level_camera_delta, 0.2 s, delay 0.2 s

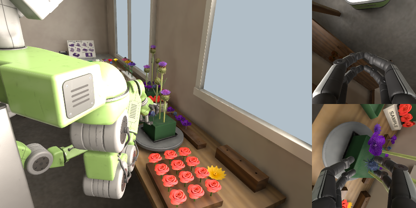R -6 499 974, 29 80 52, 40 -60 70, 46, tips 18 -30 147, 18 32 146, -18 32 146, -18 -30 147. L -200 827 876, 23 97 4, -87 19 45, 0, tips 18 7 146, 18 -6 146, -18 -7 146, -18 6 146. Base. Camera 1530, 2 40 92, 100 -4 0

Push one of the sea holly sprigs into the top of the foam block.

R500516499499500500497t500500500i500497500m500496500r500499500 L500500500500500500500t500498499i500503499m500504498r500497498 B500500500
